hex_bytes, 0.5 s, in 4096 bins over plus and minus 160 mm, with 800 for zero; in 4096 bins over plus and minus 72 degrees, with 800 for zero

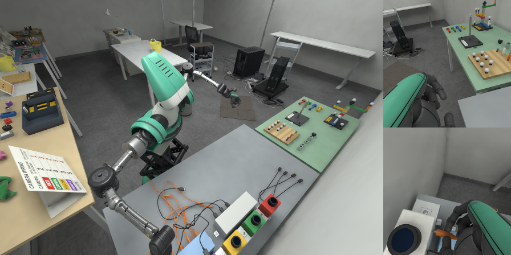R -58 781 34, 49 85 -16, -81 38 -45, 0, tips 17 35 106, 20 55 108, 7 45 63, -10 43 56, -22 42 51. L 392 757 1087, 33 87 -35, -74 1 -68, 14, tips 17 -27 107, 17 -68 108, 6 -43 74, -10 -40 66, -21 -39 59. Base. Camera 1748, 2 68 74, 100 -2 0

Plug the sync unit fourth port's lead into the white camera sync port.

80B80380C800800800FFF8178777968257A579A800800800800800800800800800800800800800800800DC0800800800800800800800800800800800800800800800800800800
